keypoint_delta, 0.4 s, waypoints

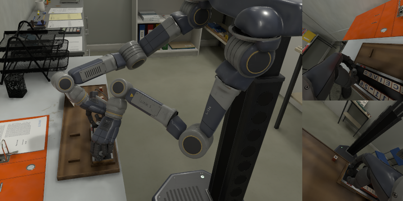R -189 664 866, 0 100 0, 97 0 25, 26, tips 15 27 124, 23 68 125, 6 67 125, -10 40 66, -21 39 60. L -148 663 692, -1 100 0, 43 0 90, 26, tips 15 -26 124, 23 -67 125, 7 -67 125, -10 -40 66, -22 -39 59. Base. Camera 1461, 2 54 84, 100 -4 0

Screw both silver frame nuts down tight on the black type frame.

R500500500515500500484500502t501513497i500493499m500491498r500500500l500500500 L500499502491500486512500510t501486497i499507499m499508498r500500500l501500500 B500500500
